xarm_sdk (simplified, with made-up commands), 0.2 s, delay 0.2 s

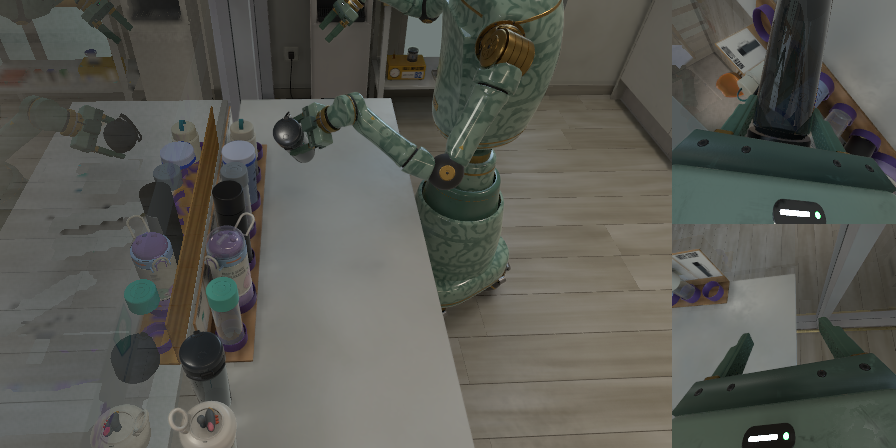R 479 -357 264, 69 12 -72, 17 -99 -1, 92. L 596 199 213, 72 -29 -63, -16 81 -57, 71. Base. Camera 563 1407 1074, -6 -71 -70, -100 6 2
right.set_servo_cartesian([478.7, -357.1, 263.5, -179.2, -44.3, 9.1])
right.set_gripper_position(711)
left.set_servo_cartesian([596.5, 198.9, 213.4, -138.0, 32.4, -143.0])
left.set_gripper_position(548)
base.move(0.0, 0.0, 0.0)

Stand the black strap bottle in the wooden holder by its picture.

right.set_servo_cartesian([478.6, -357.2, 263.5, -179.2, -44.4, 9.1])
left.set_servo_cartesian([639.8, 100.7, 219.7, -161.7, 54.8, -175.5])
left.set_gripper_position(470)
base.move(0.1, 0.1, 0.0)
